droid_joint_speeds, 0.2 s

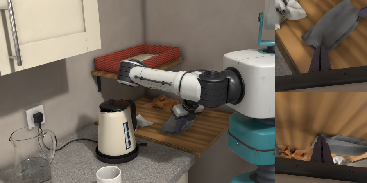R joints 39 9 -33 87 37 -80 -11, 586 -6 31, 39 45 -81, -75 66 0, 2. L joints 94 37 -118 127 -137 75 108, 458 149 30, 54 5 -84, 9 -100 0, 2. Torso joints 404. Base. Camera -736 741 672, 90 -30 -33, -33 -94 -4

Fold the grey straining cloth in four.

[-0.11, 0.07, 0.00, 0.08, 0.01, 0.05, -0.03, 0.97, -0.10, -0.08, -0.03, 0.02, -0.13, 0.08, 0.13, 0.97, 0.000, 0.000, 0.000, 0.00]
